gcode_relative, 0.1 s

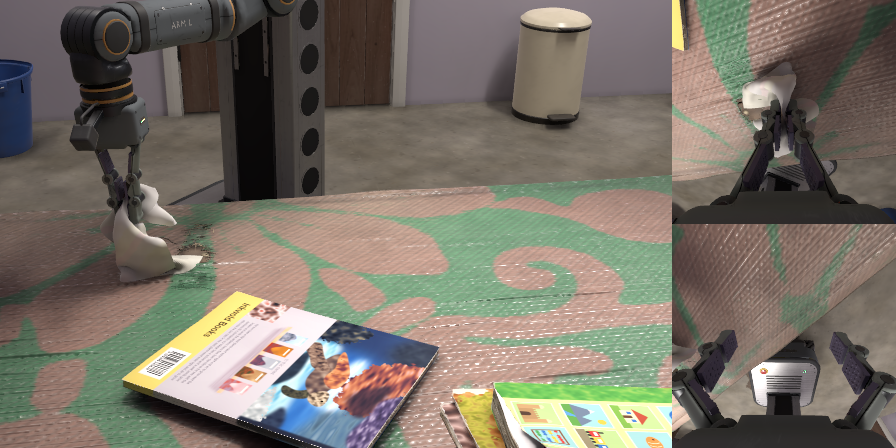R 606 12 138, 0 0 -100, 0 -100 0, 106. L 519 289 87, -1 8 -100, 50 -87 -7, 5. Camera 1167 1095 565, -72 -53 -45, -59 81 1

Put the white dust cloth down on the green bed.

T2 G91 G1 X1.5 Y-0.9 Z-8.1 A0.0 B0.0 C0.0 S4.2
